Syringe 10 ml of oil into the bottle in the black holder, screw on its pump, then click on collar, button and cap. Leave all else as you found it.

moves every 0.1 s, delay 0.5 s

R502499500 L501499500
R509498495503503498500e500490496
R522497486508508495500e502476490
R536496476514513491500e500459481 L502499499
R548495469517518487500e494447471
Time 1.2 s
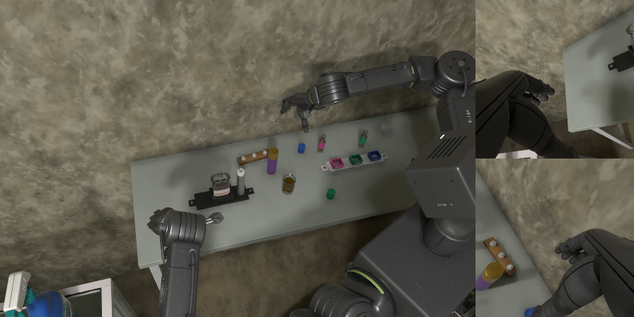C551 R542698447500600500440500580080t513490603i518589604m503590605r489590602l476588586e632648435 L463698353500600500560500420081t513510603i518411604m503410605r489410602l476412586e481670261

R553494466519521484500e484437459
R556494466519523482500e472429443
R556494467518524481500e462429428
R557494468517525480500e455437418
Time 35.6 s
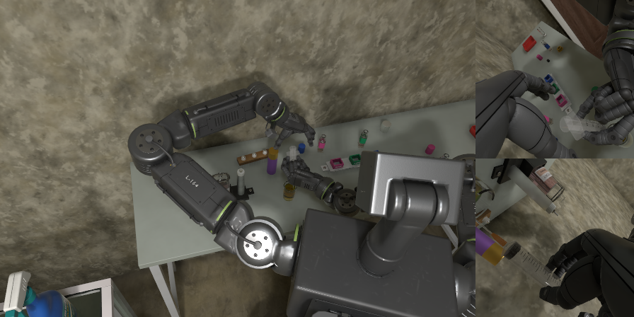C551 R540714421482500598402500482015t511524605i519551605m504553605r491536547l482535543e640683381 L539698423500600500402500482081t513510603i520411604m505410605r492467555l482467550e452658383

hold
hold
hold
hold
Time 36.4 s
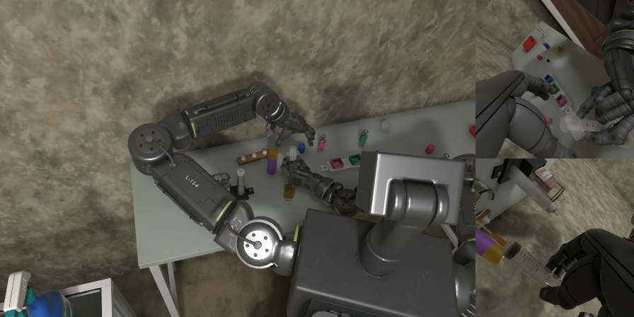C551 R540714421482500598402500482015t511524605i519551605m504553605r491536547l482535543e640683381 L539698423500600500402500482081t513510603i520411604m505410605r492467555l482467550e452658383

hold
hold
hold
hold
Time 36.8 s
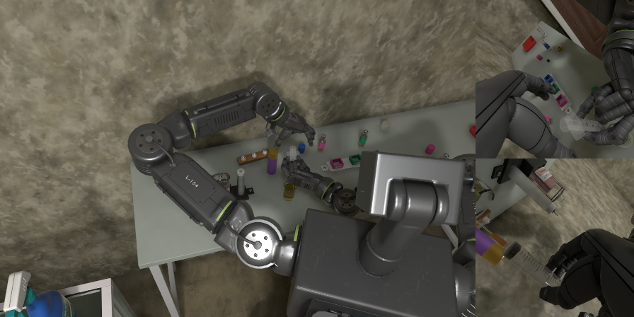C551 R540714421482500598402500482015t511524605i519551605m504553605r491536547l482535543e640683381 L539698423500600500402500482081t513510603i520411604m505410605r492467555l482467550e452658383

Rt505523492
hold
hold
hold
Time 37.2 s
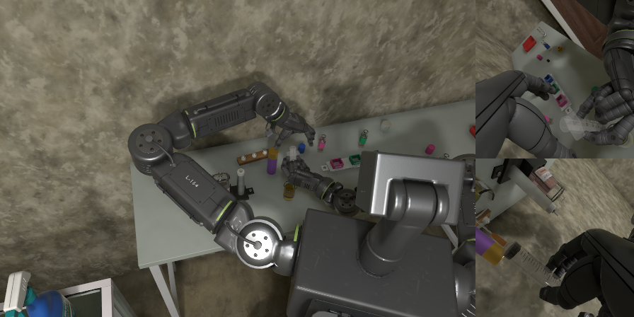C551 R540714421482500598402500482015t511524605i519551605m504553605r491536547l482535543e640683381 L539698423500600500402500482081t513510603i520411604m505410605r492467555l482467550e452658383

hold
hold
hold
hold
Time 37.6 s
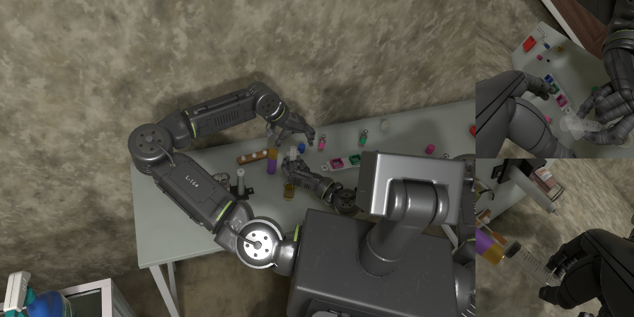C551 R540714421482500598402500482015t511524605i519551605m504553605r491536547l482535543e640683381 L539698423500600500402500482081t513510603i520411604m505410605r492467555l482467550e452658383

hold
hold
hold
hold
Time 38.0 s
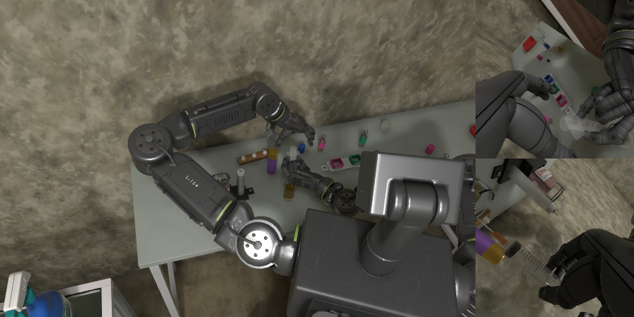C551 R540714421482500598402500482015t511524605i519551605m504553605r491536547l482535543e640683381 L539698423500600500402500482081t513510603i520411604m505410605r492467555l482467550e452658383

hold
hold
hold
hold
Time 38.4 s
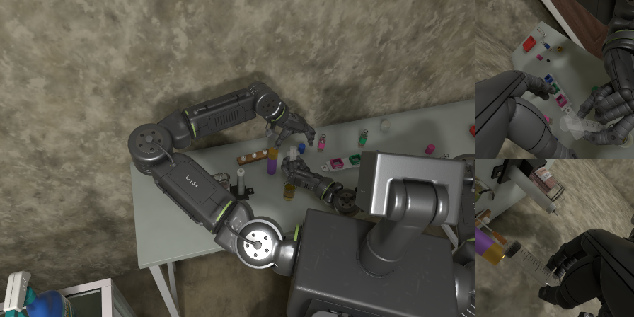C551 R540714421482500598402500482015t511524605i519551605m504553605r491536547l482535543e640683381 L539698423500600500402500482081t513510603i520411604m505410605r492467555l482467550e452658383

hold
hold
hold
hold
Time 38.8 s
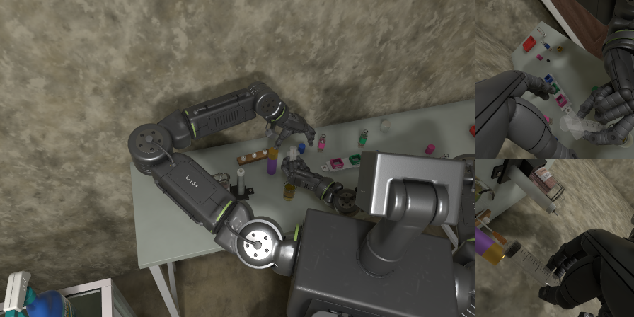C551 R540714421482500598402500482015t511524605i519551605m504553605r491536547l482535543e640683381 L539698423500600500402500482081t513510603i520411604m505410605r492467555l482467550e452658383

hold
hold
hold
hold
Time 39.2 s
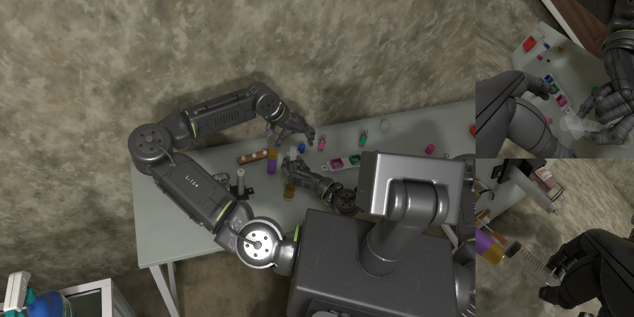C551 R540714421482500598402500482015t511524605i519551605m504553605r491536547l482535543e640683381 L539698423500600500402500482081t513510603i520411604m505410605r492467555l482467550e452658383

hold
hold
hold
hold
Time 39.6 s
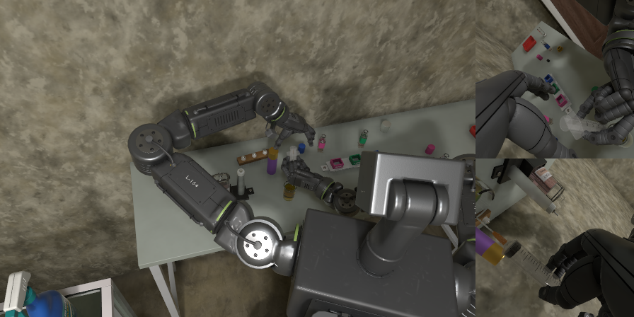C551 R540714421482500598402500482015t511524605i519551605m504553605r491536547l482535543e640683381 L539698423500600500402500482081t513510603i520411604m505410605r492467555l482467550e452658383

hold
hold
hold
hold
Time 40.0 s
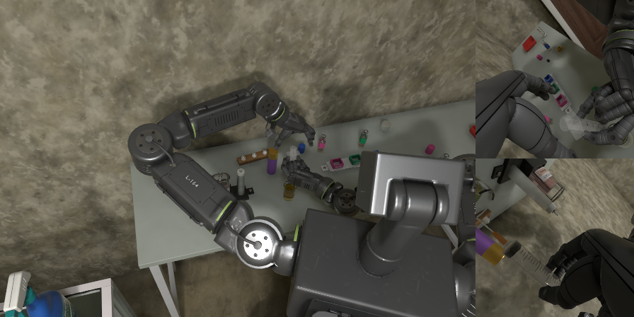C551 R540714421482500598402500482015t511524605i519551605m504553605r491536547l482535543e640683381 L539698423500600500402500482081t513510603i520411604m505410605r492467555l482467550e452658383

hold
hold
hold
hold
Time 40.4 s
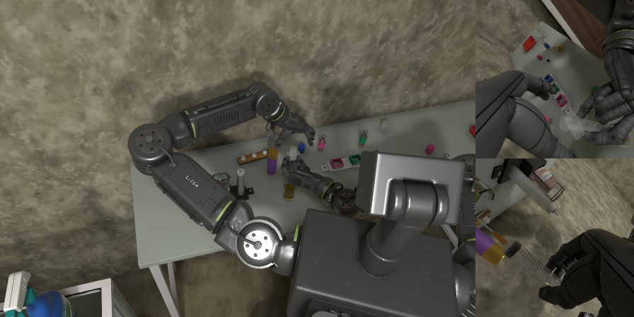C551 R540714421482500598402500482015t511524605i519551605m504553605r491536547l482535543e640683381 L539698423500600500402500482081t513510603i520411604m505410605r492467555l482467550e452658383

hold
hold
hold
hold
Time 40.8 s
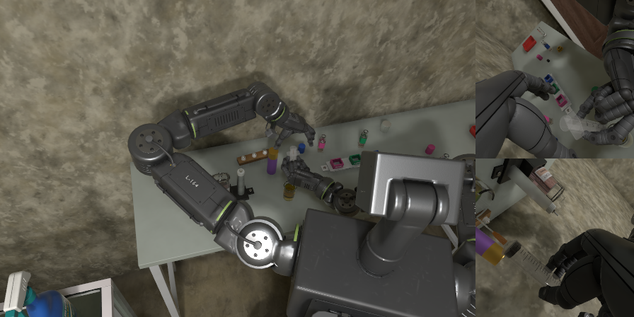C551 R540714421482500598402500482015t511524605i519551605m504553605r491536547l482535543e640683381 L539698423500600500402500482081t513510603i520411604m505410605r492467555l482467550e452658383

hold
Rt503523492m500494498
hold
hold
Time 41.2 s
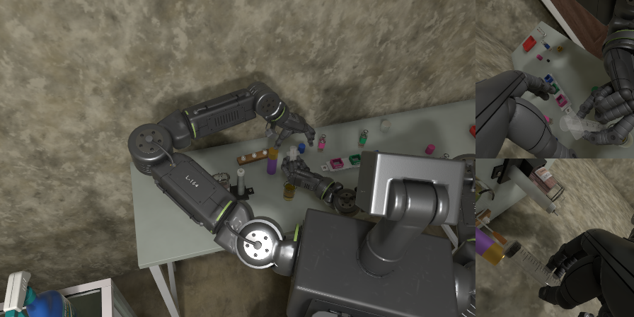C551 R540714421482500598402500482015t511524605i519551605m504553605r491536547l482535543e640683381 L539698423500600500402500482081t513510603i520411604m505410605r492467555l482467550e452658383

hold
hold
hold
hold
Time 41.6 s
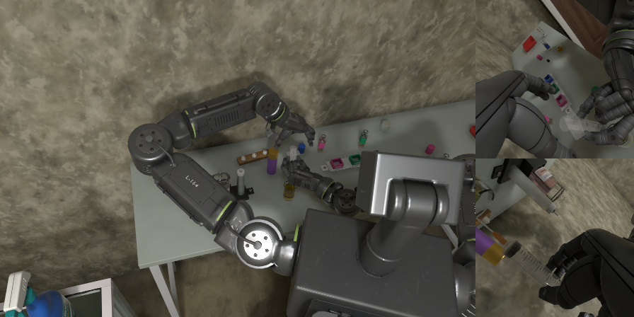C551 R540714421482500598402500482015t511524605i519551605m504553605r491536547l482535543e640683381 L539698423500600500402500482081t513510603i520411604m505410605r492467555l482467550e452658383

hold
hold
hold
hold
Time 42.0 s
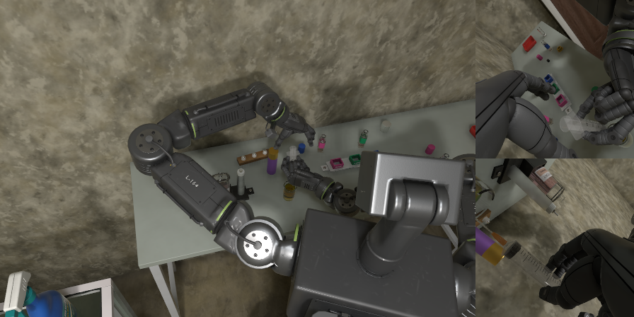C551 R540714421482500598402500482015t511524605i519551605m504553605r491536547l482535543e640683381 L539698423500600500402500482081t513510603i520411604m505410605r492467555l482467550e452658383

hold
hold
hold
hold
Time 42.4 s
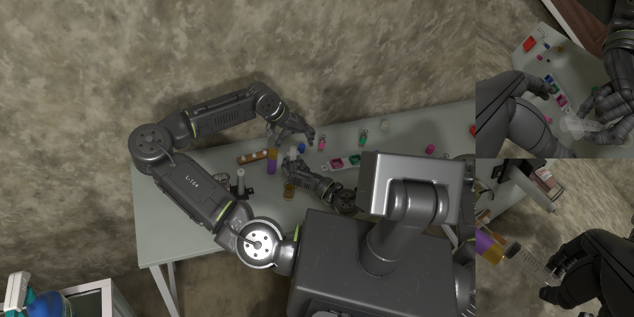C551 R540714421482500598402500482015t511524605i519551605m504553605r491536547l482535543e640683381 L539698423500600500402500482081t513510603i520411604m505410605r492467555l482467550e452658383

hold
hold
hold
hold
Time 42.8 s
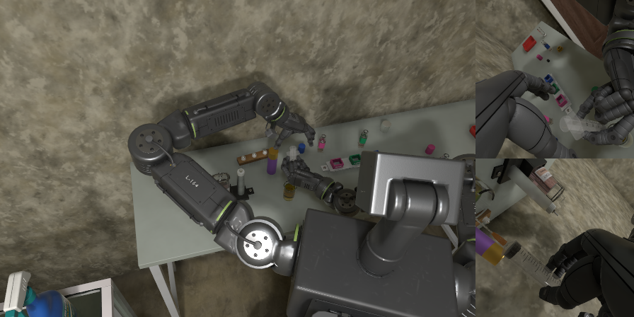C551 R540714421482500598402500482015t511524605i519551605m504553605r491536547l482535543e640683381 L539698423500600500402500482081t513510603i520411604m505410605r492467555l482467550e452658383

hold
hold
hold
hold
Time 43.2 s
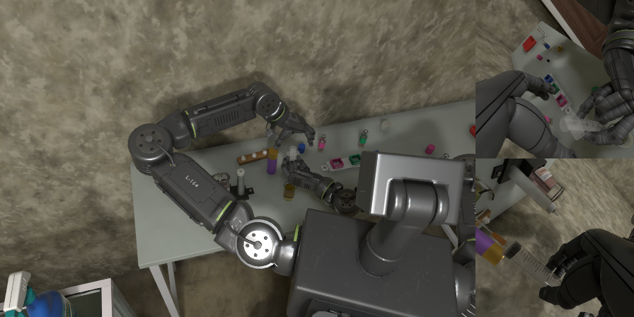C551 R540714421482500598402500482015t511524605i519551605m504553605r491536547l482535543e640683381 L539698423500600500402500482081t513510603i520411604m505410605r492467555l482467550e452658383

hold
L501503499500500501500t500491501i500508501m500504500
L502506499t500490501i500509501m500505500
L502509499i500508501m500505500
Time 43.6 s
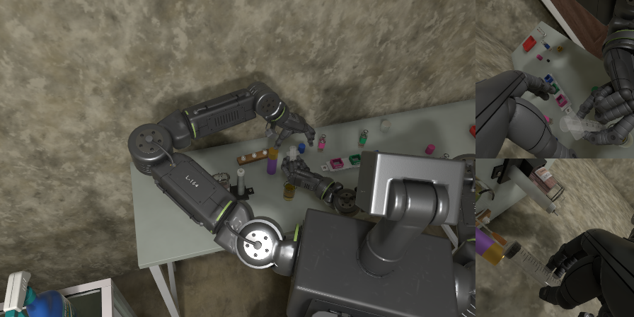C551 R540714421482500598402500482015t511524605i519551605m504553605r491536547l482535543e640683381 L539698423500600500402500482081t513510603i520411604m505410605r492467555l482467550e452658383

L502509498t500493500i500506500m500505500
L501508498t500493500i500506500m500505500
L501507498t500493500i500505500m500505500
L502506498t500493500i500505500m500505500
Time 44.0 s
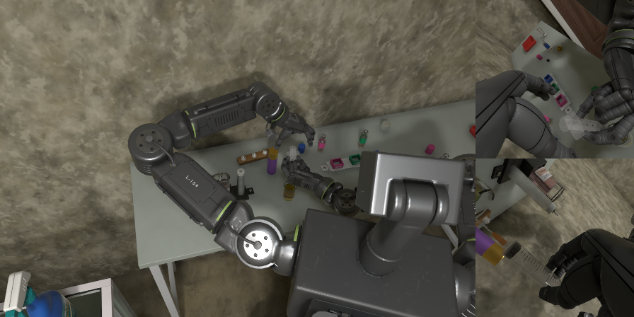C551 R540714421482500598402500482015t511524605i519551605m504553605r491536547l482535543e640683381 L539699423500600500402500482080t513506604i520415605m505412605r492467555l482467550e452658383

L502505498t500493500i500506500m500505500
Lm500505500
Lt500495500i500505500m500505500
Lt500496500i500505500m500505500
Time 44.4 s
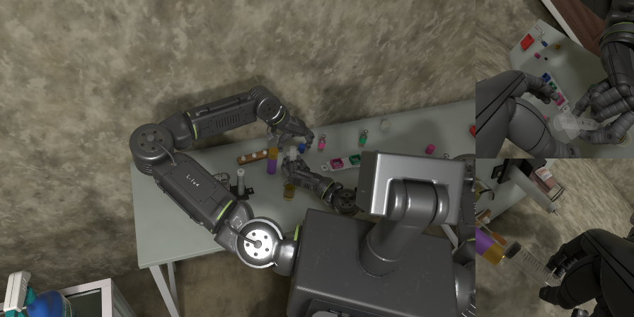C551 R540714421482500598402500482015t511524605i519551605m504553605r491536547l482535543e640683381 L539702423500600500402500482063t513496604i520424605m505419605r492467555l482467550e452658384

Lt500496500i500505500m500505500
Lt500497500i500505500m500505500
L501500499t500497500i500505500m500505500
Lt500497500i500505500m500505500
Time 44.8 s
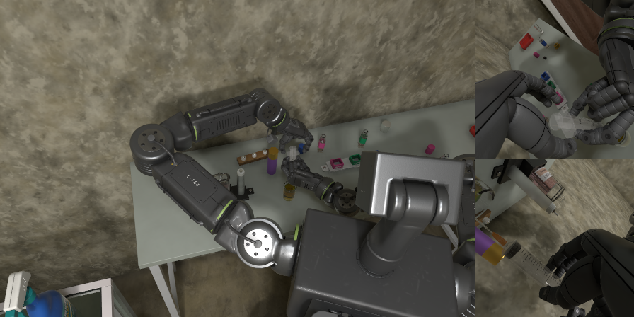C551 R540714421482500598402500482015t511524605i519551605m504553605r491536547l482535543e640683381 L540704423500600500402500482049t513489604i520430605m505425605r492467555l482467550e452659384

Lt500497500i500505500m500505500
Lt500497500i500505500m500505500
Lt500497500i500505500m500505500
Lt500497500i500505500m500505500
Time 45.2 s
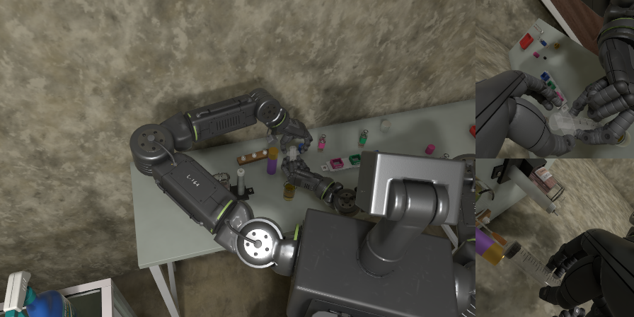C551 R540714421482500598402500482015t511524605i519551605m504553605r491536547l482535543e640683381 L539704423500600500402500482039t513485604i520436605m505431605r492467555l482467550e452659384

Lt500497500i500505500m500505500
Lt500497500i499500500m500505500
Lt500496500i500499500m500505500
Lm500505500
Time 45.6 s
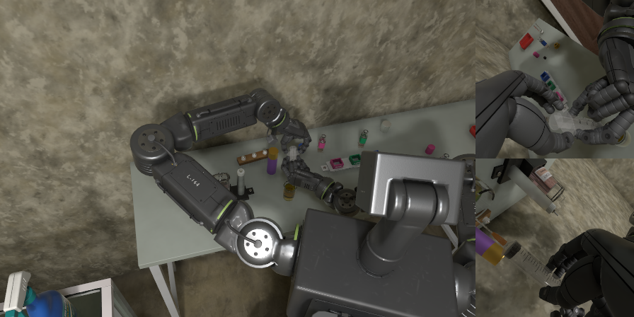C551 R540714421482500598402500482015t511524605i519551605m504553605r491536547l482535543e640683381 L540704423500600500402500482030t513482604i520442605m505437605r492467555l482467550e453659384

Lt500496500m500505500
Lt500496500m500505500
Lm500505500
Lt500501500m500505500
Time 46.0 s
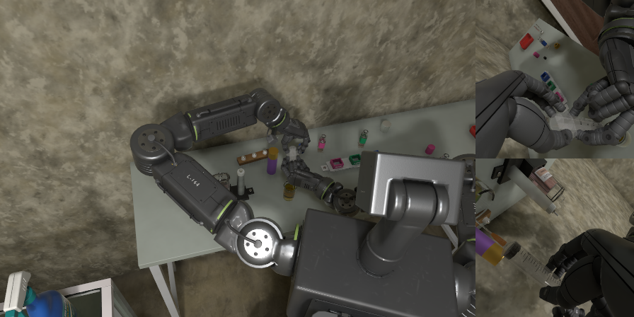C551 R540714421482500598402500482015t511524605i519551605m504553605r491536547l482535543e639683381 L540704423500600500402500482023t513478604i520444606m505443605r492467555l482467550e453659384

Lm500505500
Lt500494499i499504499m500502499
Lt501483495i499508498m500505497r500499499l500500498
Li499508498r500500497l501500498
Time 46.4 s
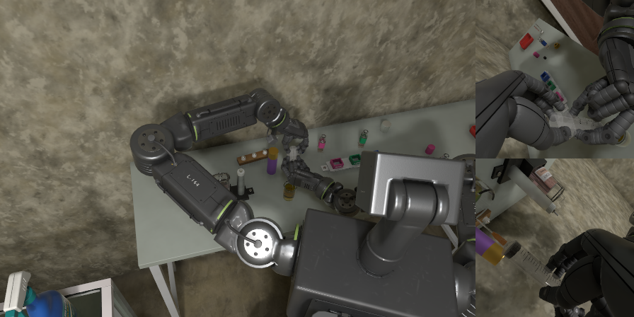C551 R540714421482500598402500482015t511524605i519551605m504553605r491536547l482535543e640683381 L540704423500600500402500482016t513475604i520443606m505449605r492467555l482467550e453659384

Lt502483494i499511497m499507496
Lt501483494m499508496r500500498l501500498
Li498512496r500500498
R501499497 L501499497t502481493i498514496m500508496r500500498l500500498
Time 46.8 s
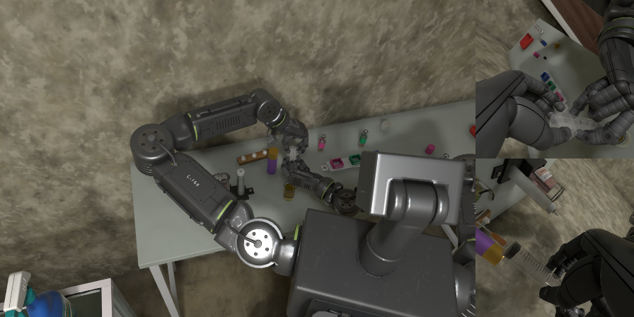C551 R540714421482500598402500482015t511524605i519551605m504553605r491536547l482535543e640683381 L540704423500600500402500482015t513475605i520443606m505452606r492467555l482467550e453659384

R501499496 L501499495t502478491i498515495m500509495r500500498l500500498
R501499494 L502499493t502476490i497516495r499500498
R501500492 L502499491r499500498l500500498
R501500491 L503499490i497517494r500499498
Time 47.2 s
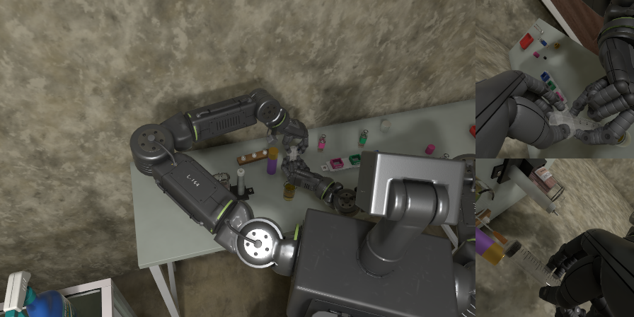C551 R540714421482500598402500482015t511524605i519551606m504553605r491536547l482535543e640683381 L540704423500600500402500482012t513472604i521443606m505453605r492467552l483467547e453659384

R501500491 L503499489l500499499
R501500491 L503498488t502477489i499511496m499512494r500499499l500499499
R501500491 L503498489
R501500492 L503498491
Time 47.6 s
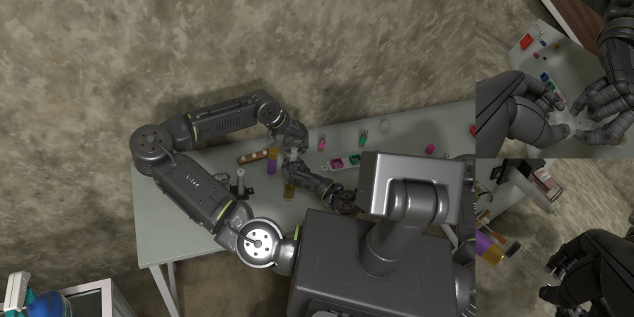C551 R540713420482500598402500482015t511524605i519552606m504553605r491536547l482535543e640683381 L540704422500600500402500482012t513472604i520443606m505453604r492467550l482467545e452659384

R501500494 L502499493
L502499495m499509495r500499499l500499499
hold
hold
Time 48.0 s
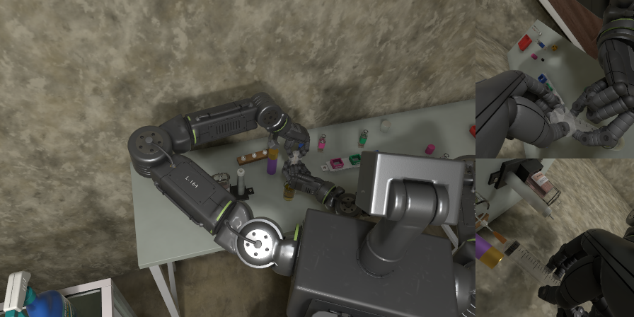C551 R540714417482500598402499482015t512524605i519551606m504552605r491536547l482535543e640684381 L540704419500600500402500482006t514470603i519448605m505454604r492466548l482466544e452659383

Lt501478490i498514495m501505498r499499500
Rt501523492i499484493m500496499
Lt501478490i498515495m501503500
hold
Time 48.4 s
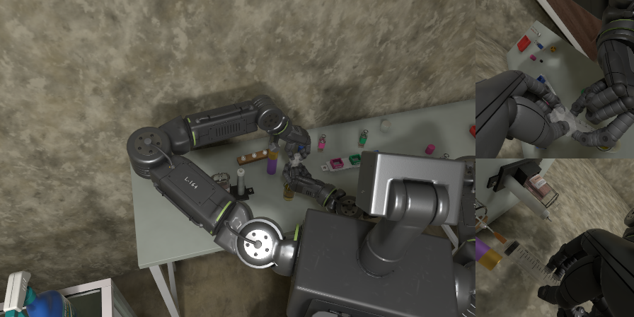C551 R540714416482500598402499482015t513524605i519551606m504552605r491536547l482535543e640684381 L541704417499600500402500482005t514469603i520447605m504456603r492465547l482465543e451660382

hold
hold
Rt503535484i495480491m500491496
Rt505543476i494477487m500487493
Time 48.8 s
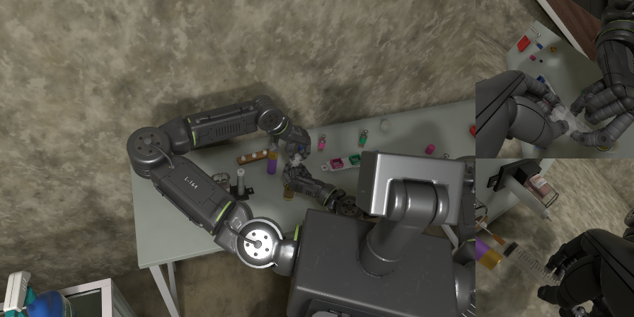C551 R540714416482500598402499482015t513523605i520551605m504551605r491536547l482535543e640684381 L541704417499600500402499482003t514468603i520447605m505459602r491464547l482465543e451660382

Rt505543475i494476487
Rt505544474i494475486m500486493 Lt501477489i497516494m499502499
hold
Ri494474486m501487494
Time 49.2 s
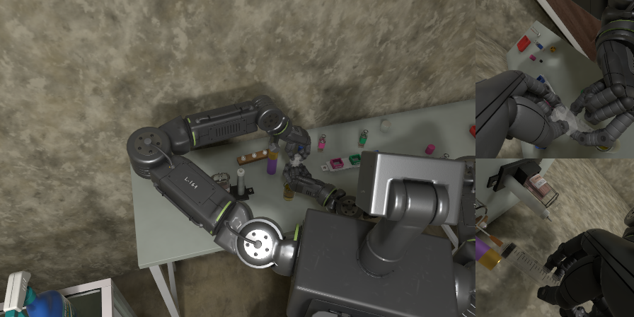C551 R540714416482500598402499482015t513523605i521550605m504551605r491536547l482535543e640684381 L541704417500600500402500482002t514468603i520447605m505460603r491464547l482465543e451660382

hold
L501498499t503476488i497517493m500503498
L501496499t504475488
L501494500t504474487i497518493m500504498
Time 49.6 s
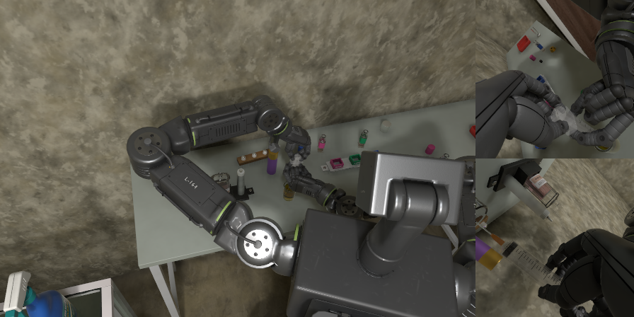C551 R540714416482500598402499482013t512524605i520550605m503550604r491536547l482535543e640684381 L541704417500600500402500482002t514468603i520447605m505460603r491464547l482465543e451660382

L502493500
L502492500
L502492500
L501491500e502493500
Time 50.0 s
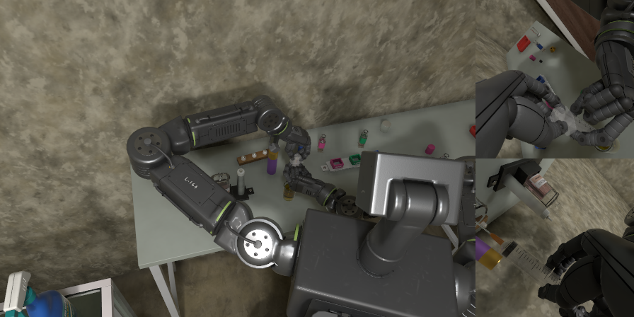C551 R540714416482500598402499482012t512524605i521549605m507549605r491536547l482535543e640684381 L541704417500600500402500482002t513468603i520447605m504460603r491464547l482465543e451660382

L501491500
L501490500
hold
hold
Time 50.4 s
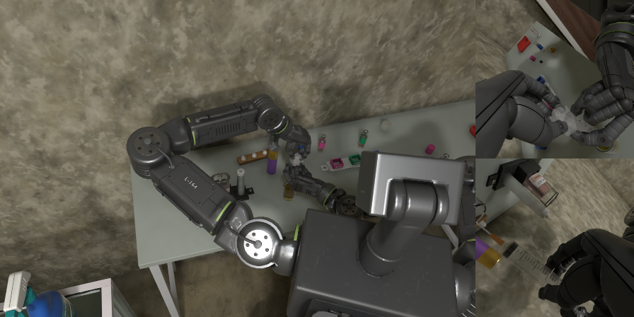C551 R540713416482500598402499482012t511524605i521548604m507549604r491536547l482535543e640684381 L541703417500600500402500482002t513468603i519447605m504460603r491464547l482465543e451659382

L501493501i498519492m500503498
Rt510544474m498487494 L501493501
hold
L502492500
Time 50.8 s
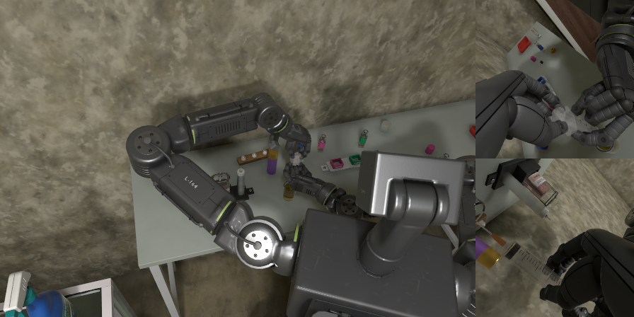C551 R540713416482500598402499482012t510524605i520548604m507549604r491536547l482535543e640684381 L540702417500600500402499482002t513468603i519447606m504459603r491464547l482465543e451658382

Lt505474487i495520491
hold
L501493500
hold
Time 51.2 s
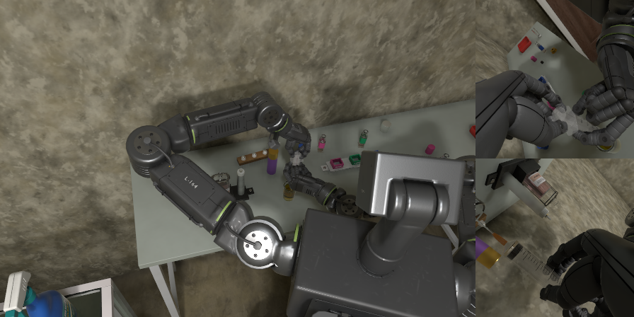C551 R540713416482500598402499482012t510524605i520548604m507549605r491536547l482535543e640684381 L540702417500600500402500482002t513467603i522447606m504459603r491464547l482465543e451658382

L501492501
hold
hold
hold
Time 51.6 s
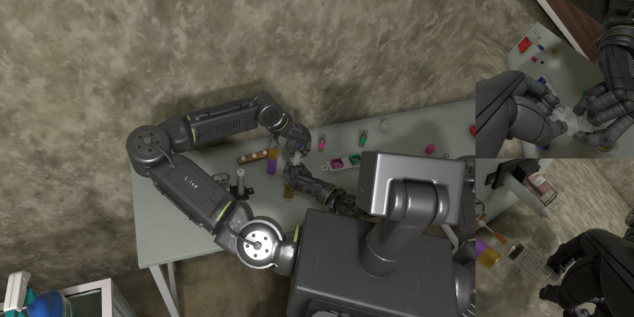C551 R540713416482500598402499482012t510524605i520548604m507549605r491536547l482535543e640684381 L540701417500600500402499482003t512468603i518447606m504459603r491464547l482465543e451658382

Rt511544474m497487493 L501493500
L501492500
Rt511545473
Rm502490495
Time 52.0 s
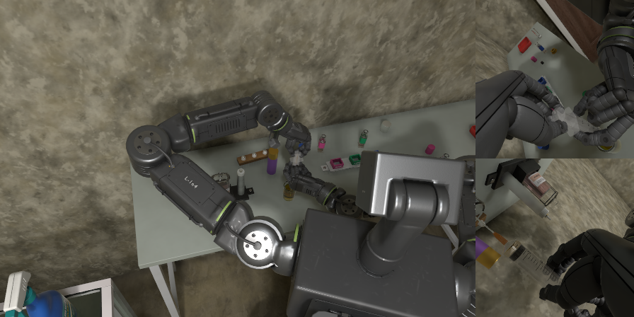C551 R540713416482500598402499482012t510524605i520548604m507549605r491536547l482535543e640684381 L540701417500600499402499482003t512468603i518447606m504459603r491464547l482465543e451658382

L501493501
hold
Rm500488494
L501493500
